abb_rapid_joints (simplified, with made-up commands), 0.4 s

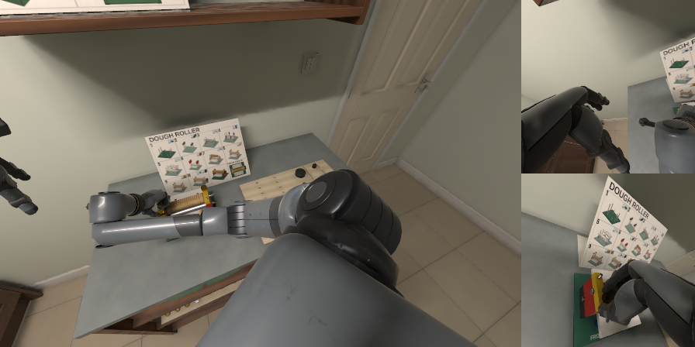R joints 38 8 -41 74 -5 -108 106, 613 -111 132, 1 0 -100, 39 -92 0, 19, tips 17 30 123, 25 66 125, 6 64 125, -14 43 56. L joints 92 57 -67 92 -107 79 -124, 605 58 430, 0 0 -100, -100 0 0, 96, tips 17 13 122, 29 -106 123, 6 -107 125, -18 -107 121. Torso joints 756. Base. Head -53 47. Camera 99 -63 710, 41 -54 -73, -80 -61 0
T_ROB_R: MoveAbsJ [37.8,8.2,-40.5,73.7,-4.7,-107.8,105.9], v10, fine, tool0;
T_ROB_R: g_MoveTo 18.5;
T_ROB_R: Set_thumb [16.8,29.9,123.4];
T_ROB_R: Set_index [25.2,66.2,125.2];
T_ROB_R: Set_middle [5.6,63.6,124.5];
T_ROB_R: Set_ring [-13.6,42.8,56.4];
T_ROB_L: MoveAbsJ [92.0,57.4,-66.9,91.9,-107.3,79.1,-124.1], v10, fine, tool0;
T_ROB_L: g_MoveTo 96.0;
T_ROB_L: Set_thumb [16.9,12.6,122.0];
T_ROB_L: Set_index [29.1,-106.0,123.5];
T_ROB_L: Set_middle [5.6,-106.9,124.6];
T_ROB_L: Set_ring [-18.0,-107.0,121.0];
Set_torso [755.9];
Set_base [0.0,0.0,0.0];
Set_head [-52.7,47.0];

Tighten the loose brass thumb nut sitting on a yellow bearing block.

T_ROB_R: MoveAbsJ [29.8,26.8,-45.6,95.5,5.4,-81.8,69.8], v300, fine, tool0;
T_ROB_R: g_MoveTo 25.7;
T_ROB_R: Set_thumb [16.8,26.0,123.4];
T_ROB_R: Set_index [25.3,69.0,125.1];
T_ROB_R: Set_middle [5.6,68.3,124.6];
T_ROB_R: Set_ring [-13.5,42.9,56.4];
T_ROB_L: MoveAbsJ [91.9,57.4,-66.9,91.9,-107.4,78.9,-124.1], v10, fine, tool0;
